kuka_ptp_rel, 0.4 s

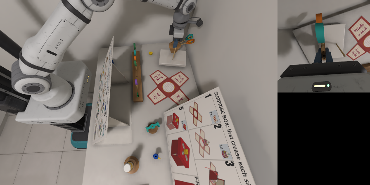R joints -25 54 65 0 61 35, 682 291 92, 0 0 -100, -17 -98 0, 11. Torso joints 485. Camera 504 -273 636, -6 44 -90, 100 -1 -7

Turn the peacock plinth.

PTP_REL {A1 0.06, A2 -0.10, A3 0.28, A4 0.01, A5 -0.16, A6 -0.06}
GRIP(0.0)
